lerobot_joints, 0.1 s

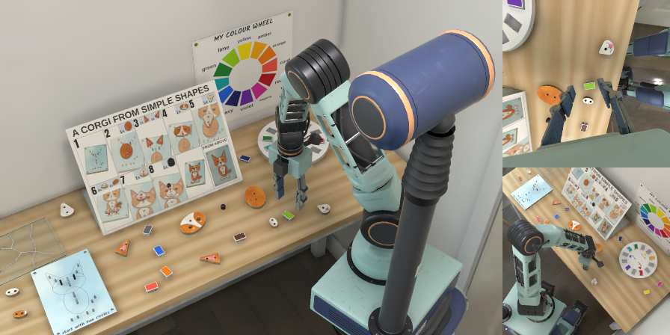R joints -26 24 -45 135 32 30 45, 357 -90 68, 1 -3 -100, -100 -3 -1, 54. Torso joints 317. Base. Camera -346 835 1314, 48 -53 -70, -76 -65 -2
{"j1.pos": -26.4, "j2.pos": 24.3, "j3.pos": -44.9, "j4.pos": 134.9, "j5.pos": 31.6, "j6.pos": 30.1, "j7.pos": 44.8, "grip.pos": 39, "t1.pos": 317.2, "forward.pos": 0.0, "left.pos": 0.0, "turn_left.pos": 0.0}

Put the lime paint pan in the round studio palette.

{"j1.pos": -25.9, "j2.pos": 25.0, "j3.pos": -43.7, "j4.pos": 135.6, "j5.pos": 34.9, "j6.pos": 30.3, "j7.pos": 47.4, "grip.pos": 39, "t1.pos": 317.2, "forward.pos": 0.0, "left.pos": 0.0, "turn_left.pos": 0.0}
